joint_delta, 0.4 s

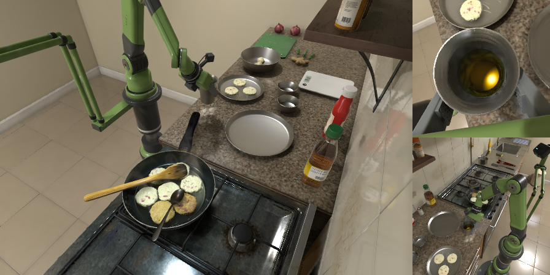R joints 17 13 128 28 65 31, 299 51 1011, 9 59 -80, 99 -14 0, 64. Camera 704 -659 1561, -36 62 -70, 87 50 -1

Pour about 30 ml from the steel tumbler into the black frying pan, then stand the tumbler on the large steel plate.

R606470387420633571483
